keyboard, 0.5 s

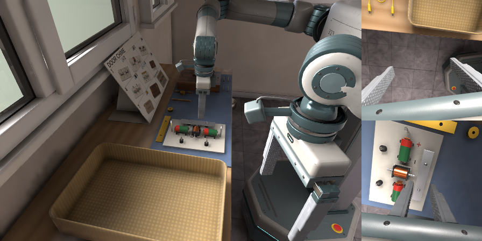R 79 518 745, 0 100 0, 8 0 100, 37. L 186 377 258, 0 100 0, -6 0 100, 128. Base. Camera 1351, 0 60 80, 100 0 0

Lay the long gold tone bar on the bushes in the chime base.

R> a33 f7 w13 q19 x8
